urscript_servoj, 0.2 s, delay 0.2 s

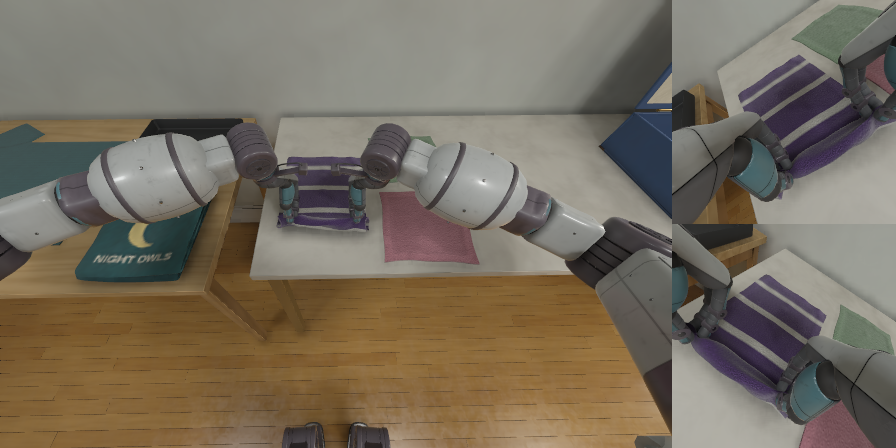R joints 76 39 -66 113 50 -89 62, 623 -60 61, -35 4 -94, 93 7 -35, 0, tips 23 51 151, 30 72 153, 6 71 152. L joints 85 48 -76 114 56 -79 63, 625 130 62, -34 -4 -94, -94 6 34, 3, tips 22 -46 152, 29 -70 154, 6 -69 153. Torso joints 473. Base. Head 0 54. Camera 192 0 624, 58 0 -81, 0 -100 0
servoj([1.3344, 0.6741, -1.1501, 1.9694, 0.8766, -1.5481, 1.0871]) # right
rq_move(254) # right
set_thumb([0.023, 0.051, 0.151]) # right
set_index([0.030, 0.072, 0.153]) # right
set_middle([0.006, 0.071, 0.152]) # right
servoj([1.4780, 0.8459, -1.3245, 1.9965, 0.9771, -1.3863, 1.0943]) # left
rq_move(249) # left
set_thumb([0.022, -0.046, 0.152]) # left
set_index([0.029, -0.070, 0.154]) # left
set_middle([0.006, -0.069, 0.153]) # left
set_torso([0.473])
set_base([0.000, 0.000, 0.0000])
set_head([0.0007, 0.9498])

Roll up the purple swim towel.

servoj([1.3606, 0.6363, -1.1292, 1.8690, 1.0108, -1.6034, 1.0321]) # right
rq_move(255) # right
set_thumb([0.024, 0.066, 0.145]) # right
set_index([0.029, 0.059, 0.149]) # right
set_middle([0.006, 0.068, 0.151]) # right
servoj([1.5022, 0.8036, -1.3101, 1.8957, 1.1231, -1.4450, 1.0226]) # left
rq_move(255) # left
set_thumb([0.024, -0.067, 0.144]) # left
set_index([0.029, -0.055, 0.148]) # left
set_middle([0.007, -0.064, 0.151]) # left
set_base([0.000, 0.000, -0.0002])
set_head([0.0007, 0.9524])
